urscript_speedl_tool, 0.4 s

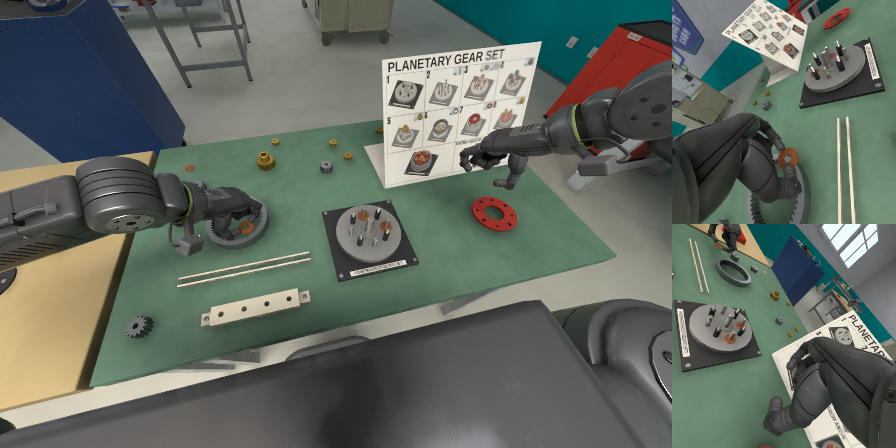R 268 303 298, 0 100 1, -74 0 67, 26, tips 14 13 90, 13 66 92, 5 37 62, -8 34 55, -18 33 49. L -179 376 237, -1 100 0, -59 -1 -81, 12, tips 15 -22 91, 15 -55 92, 5 -38 53, -8 -35 48, -18 -35 44. Base. Head -13 57. Camera 484, 0 84 54, 100 0 0

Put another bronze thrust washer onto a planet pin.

speedl(in_tool([-0.001, -0.001, 0.000, 0.00, 0.00, 0.00]), a=5) # right
rq_move(172) # right
set_thumb([0.000, 0.000, 0.000]) # right
set_index([0.000, 0.000, 0.000]) # right
set_middle([0.000, 0.000, 0.000]) # right
set_ring([0.000, 0.000, 0.000]) # right
set_little([0.000, 0.000, 0.000]) # right
speedl(in_tool([0.165, -0.170, -0.001, -0.01, -0.01, 0.21]), a=5) # left
rq_move(255) # left
set_thumb([0.000, 0.000, 0.000]) # left
set_index([0.000, 0.000, 0.000]) # left
set_middle([0.000, 0.000, 0.000]) # left
set_ring([0.000, 0.000, 0.000]) # left
set_little([0.000, 0.000, 0.000]) # left
set_base([0.000, 0.000, 0.000])
set_head([0.00, 0.00])
